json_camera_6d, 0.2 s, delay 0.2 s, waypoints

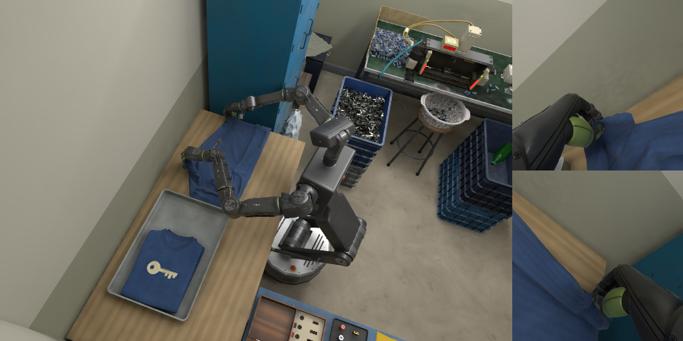R -166 -322 2131, -19 48 86, -91 -41 2, 0, tips 15 49 120, 17 60 126, 4 54 124, -13 51 122, -28 53 110. L -369 -71 1887, -47 35 81, 83 50 26, 0, tips 19 -47 121, 22 -61 127, 4 -54 124, -13 -50 121, -28 -53 109. Base. Camera 2490, 9 -53 -84
{"right": {"position": [-0.166, -0.322, 2.131], "rotation": [-0.365, 0.776, -0.514, -0.910, -0.413, 0.022], "gripper": 0.000, "thumb": [0.015, 0.049, 0.120], "index": [0.017, 0.060, 0.126], "middle": [0.004, 0.054, 0.124], "ring": [-0.013, 0.051, 0.122], "little": [-0.028, 0.053, 0.110]}, "left": {"position": [-0.369, -0.071, 1.887], "rotation": [0.310, -0.792, 0.527, 0.825, 0.499, 0.265], "gripper": 0.000, "thumb": [0.019, -0.047, 0.121], "index": [0.022, -0.061, 0.127], "middle": [0.004, -0.054, 0.124], "ring": [-0.013, -0.050, 0.121], "little": [-0.028, -0.053, 0.109]}, "base": [0.000, 0.000, 0.000]}

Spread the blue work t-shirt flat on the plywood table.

{"right": {"position": [-0.166, -0.322, 2.131], "rotation": [-0.363, 0.774, -0.519, -0.908, -0.418, 0.013], "gripper": 0.000, "thumb": [0.019, 0.069, 0.109], "index": [0.020, 0.038, 0.117], "middle": [0.004, 0.049, 0.121], "ring": [-0.013, 0.052, 0.122], "little": [-0.028, 0.054, 0.110]}, "left": {"position": [-0.368, -0.071, 1.887], "rotation": [0.310, -0.791, 0.527, 0.825, 0.500, 0.264], "gripper": 0.000, "thumb": [0.019, -0.069, 0.109], "index": [0.020, -0.038, 0.118], "middle": [0.005, -0.047, 0.120], "ring": [-0.013, -0.051, 0.121], "little": [-0.027, -0.053, 0.109]}, "base": [0.000, 0.000, 0.000]}
